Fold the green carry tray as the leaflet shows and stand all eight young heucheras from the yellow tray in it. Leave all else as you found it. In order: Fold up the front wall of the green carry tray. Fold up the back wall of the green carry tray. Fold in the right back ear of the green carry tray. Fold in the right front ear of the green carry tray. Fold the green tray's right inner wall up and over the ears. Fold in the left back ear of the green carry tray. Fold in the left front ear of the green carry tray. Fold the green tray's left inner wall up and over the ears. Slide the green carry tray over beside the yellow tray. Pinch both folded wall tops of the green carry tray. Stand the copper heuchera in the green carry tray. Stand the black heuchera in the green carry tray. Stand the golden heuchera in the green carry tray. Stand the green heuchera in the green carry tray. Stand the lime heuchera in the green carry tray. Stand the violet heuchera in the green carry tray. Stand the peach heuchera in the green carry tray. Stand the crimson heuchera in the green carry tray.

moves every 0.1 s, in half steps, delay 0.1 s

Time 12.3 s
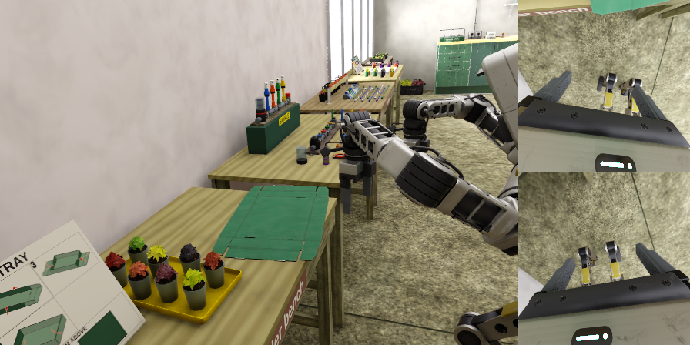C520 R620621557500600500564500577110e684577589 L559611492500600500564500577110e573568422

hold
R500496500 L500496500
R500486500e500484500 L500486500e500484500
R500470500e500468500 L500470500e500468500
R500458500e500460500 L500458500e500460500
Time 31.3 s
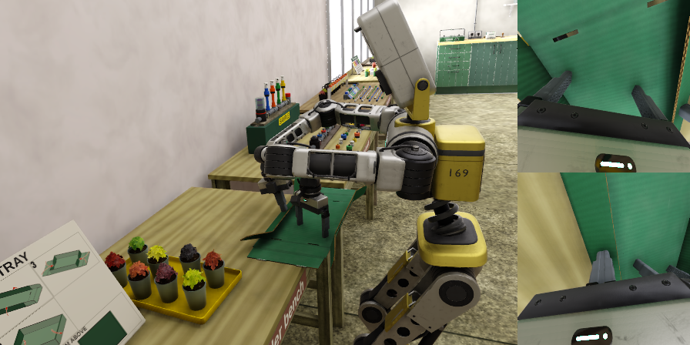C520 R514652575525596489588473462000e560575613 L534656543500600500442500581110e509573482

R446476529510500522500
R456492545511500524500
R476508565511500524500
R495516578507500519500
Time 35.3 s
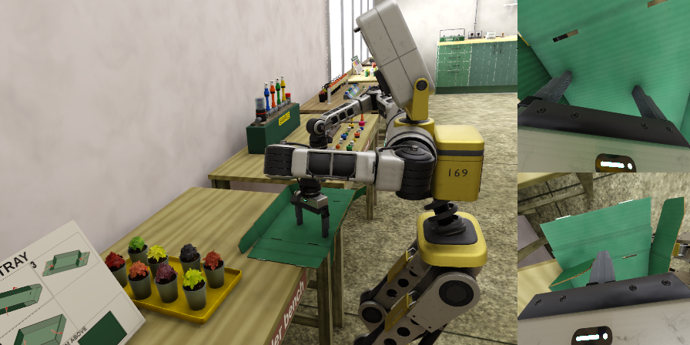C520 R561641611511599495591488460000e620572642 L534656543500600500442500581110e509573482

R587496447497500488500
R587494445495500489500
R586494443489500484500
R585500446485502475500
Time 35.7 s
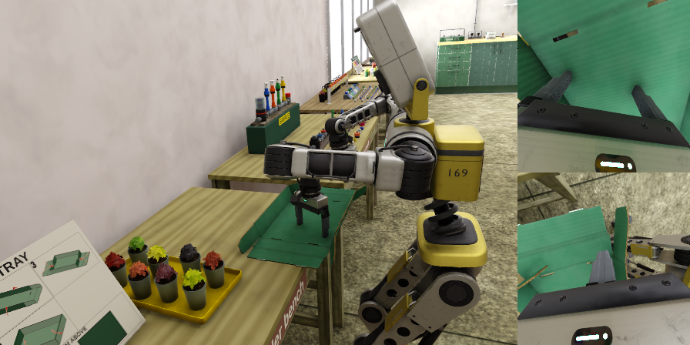C520 R579640601517598492590481461000e629575642 L534656543500600500442500581110e509573482

R573518455484502473500
R555540466485500477500
R528562482493500489500
R506568498503500503500
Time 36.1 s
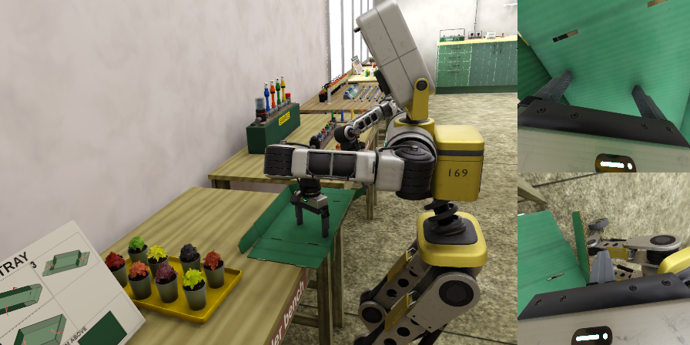C520 R593646591533593482585462463000e633578641 L534656543500600500442500581110e509573482

R495542526507500511500
R490512548508500512500
R489498559509500512500
R483496561509498512500
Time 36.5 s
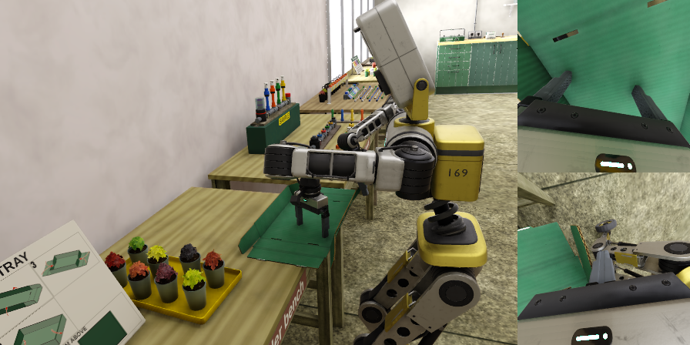C520 R593653598526596487588471462000e637580640 L534656543500600500442500581110e509573482

R451494557507498511500
R413492547505500511500
R393492519506500513500
R393492488507500519500 L499534496
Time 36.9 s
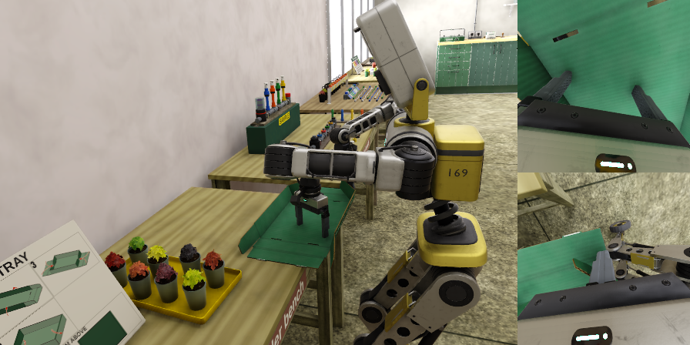C520 R580651609517598492590481461000e636580640 L534656543500600500442500581110e509573482

R405494456504500524500
R423498430499500525500
R451502412485502523500
R477502415476500519500
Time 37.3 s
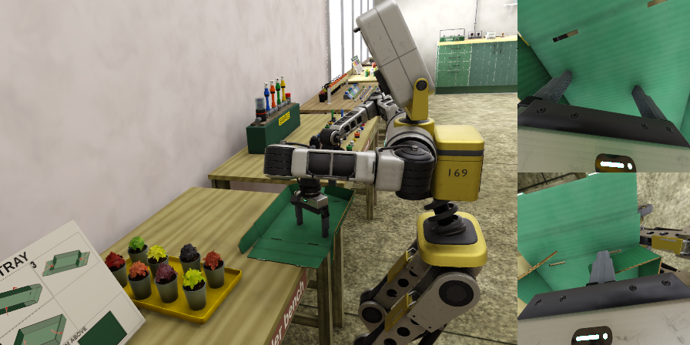C520 R561650597500600493592497461000e618576642 L534656543500600500442500581110e509573482

R498498469483486515500
R511494532496474509500
R517492564502468506500
R517490570501466504500
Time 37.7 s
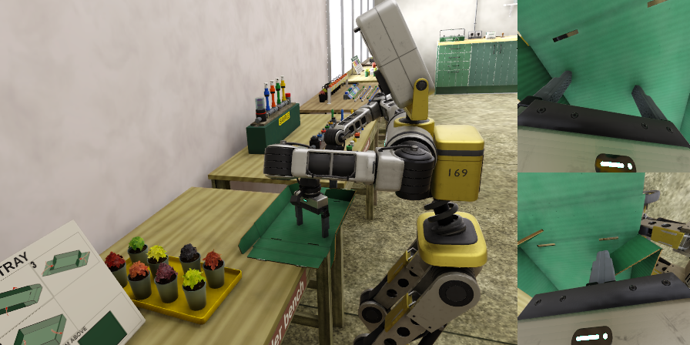C520 R561649594492598484596503473000e622578642 L534656543500600500442500581110e509573482

R517490570503464503500
R517492570504464505500
R520494567502464506500
R526496563502464506540
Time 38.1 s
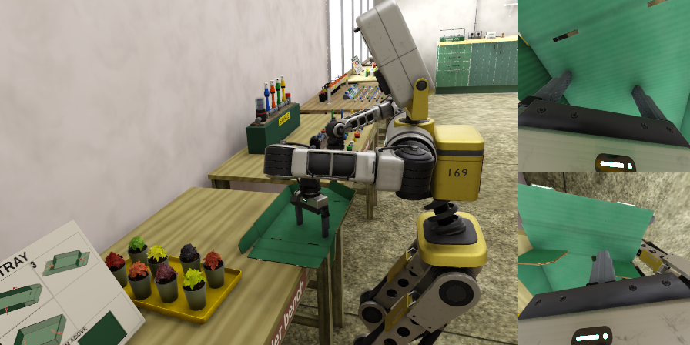C520 R566646610492598484600508500000e636579640 L534656543500600500442500581110e509573482

R532504557500464508540
R541510551498466509539
R551516544494466510500e566522467
R555520541493466512500e567520465
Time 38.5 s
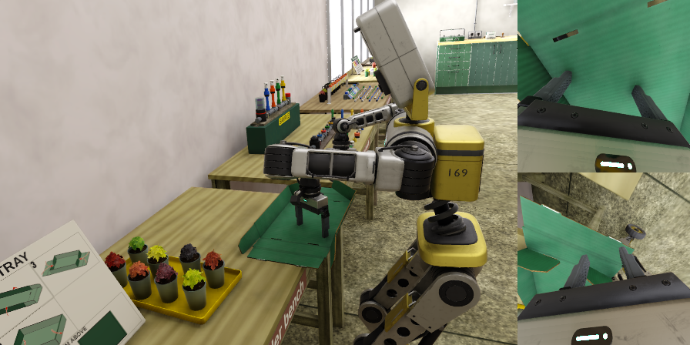C520 R575647621490598480596515526055e649581636 L534656543500600500442500581110e509573482

R556520538493466512500e559514465 Le500514506
R556518538495466512500e549514466
R551518536493470512500
R543518530494474508500
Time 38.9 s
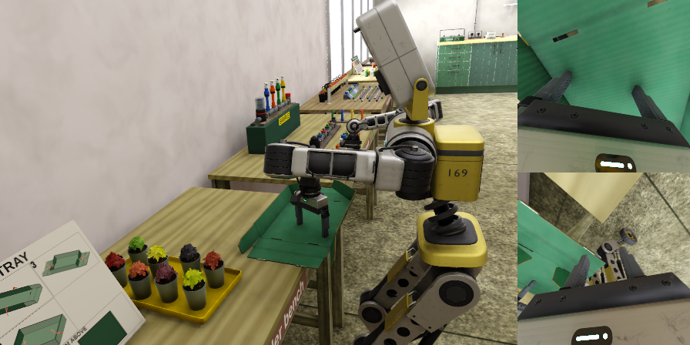C520 R587651630486595472584526547055e662585628 L534656543500600500442500581110e509573482

R524510518497484505500
R506504507
hold
hold
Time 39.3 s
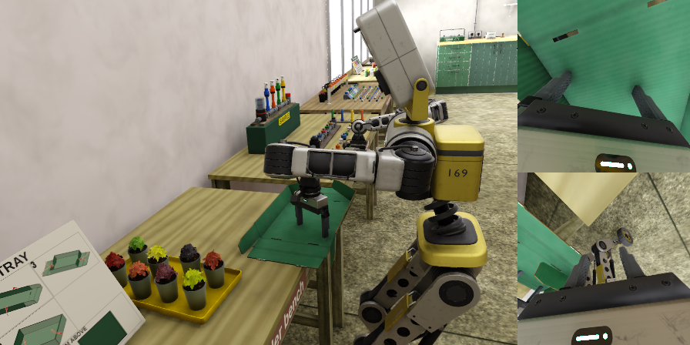C520 R592652633486594469578530554055e666586625 L534656543500600500442500581110e509573482

hold
hold
R498500501
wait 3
R498526486
